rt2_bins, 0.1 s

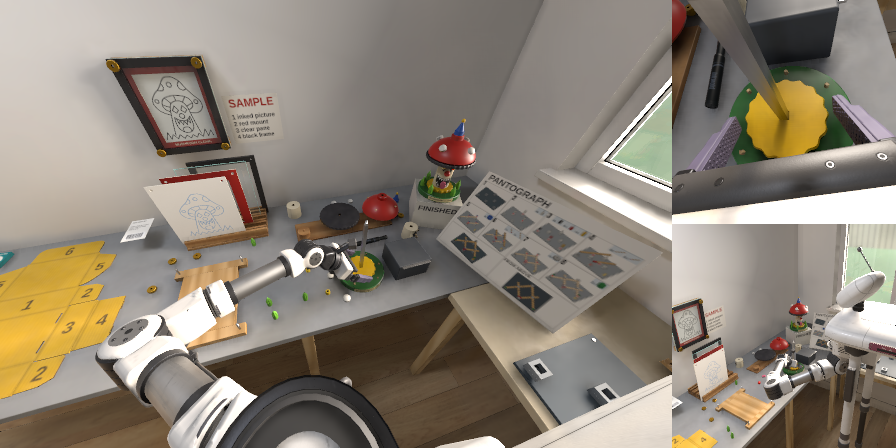R 669 -222 805, 13 -74 -66, -99 -16 -1, 107. Base. Head -16 43. Camera 250 -23 1415, 71 -20 -68, -27 -96 0

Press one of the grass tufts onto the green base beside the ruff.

0 127 135 136 128 128 128 7 128 128 128 128 128
